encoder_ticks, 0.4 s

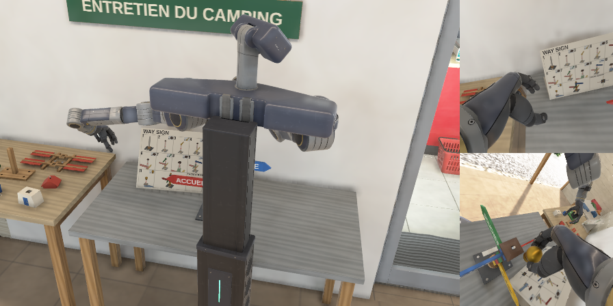R joints -33 73 -30 31 66 -93 -78, 429 237 1118, 0 0 -100, -65 76 0, 28, tips 16 22 124, 24 66 125, 6 64 126, -10 43 56, -22 42 51. L joints 60 71 81 40 -30 -96 -72, 314 684 1039, 15 -40 -91, -94 -35 0, 56, tips 15 -12 125, 24 -82 125, 6 -83 125, -10 -40 66, -21 -40 59. Torso joints 744. Base. Camera -1131 -315 1938, 84 26 -48, 31 -95 3
1677,2874,1702,2405,2797,986,1156,28,16,22,124,24,66,125,6,64,126,-10,43,56,-22,42,51,2733,2856,2971,2497,1710,958,1228,56,15,-12,125,24,-82,125,6,-83,125,-10,-40,66,-21,-40,59,744,0,0,2048

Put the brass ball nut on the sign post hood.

1660,2877,1703,2379,2797,999,1140,14,16,33,122,23,60,124,6,58,124,-10,43,56,-21,42,51,2733,2856,2971,2498,1710,957,1228,56,15,-12,125,24,-83,125,6,-82,125,-10,-40,66,-21,-39,59,744,0,0,2048
